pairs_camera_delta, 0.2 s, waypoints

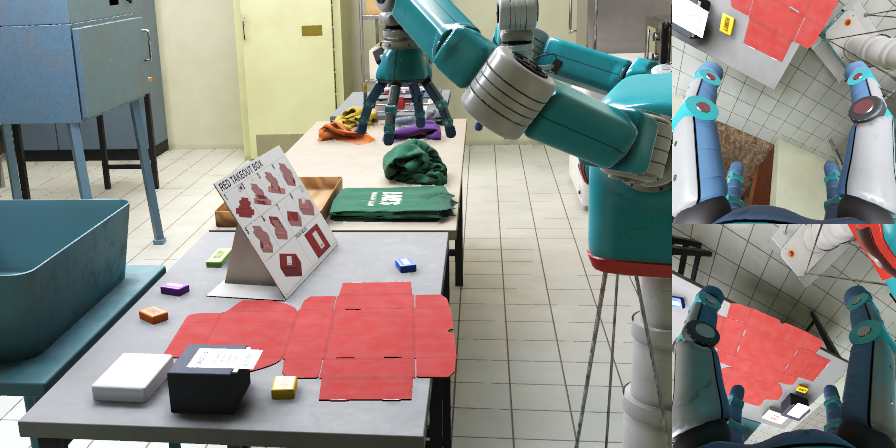R 343 -186 1724, 5 96 28, -41 27 -87, 126, tips 0 -73 123, 72 0 123, 0 72 123, -72 0 123. L 108 -147 1413, 5 96 28, 41 -27 87, 126, tips 0 73 123, 73 0 123, 0 -73 123, -73 0 123. Base. Camera 714, -4 -96 -28

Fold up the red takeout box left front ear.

R: position x=+0 y=-1 z=+0 | L: position x=+0 y=+0 z=+0 | base forward=+2 left=+0 turn_left=+0.1
